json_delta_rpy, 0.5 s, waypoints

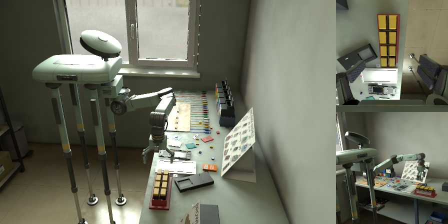R 519 -491 952, 0 0 -100, -100 1 0, 120. Base. Camera 639 -1603 1809, -6 89 -46, 100 6 0

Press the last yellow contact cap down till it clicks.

{"done": true}
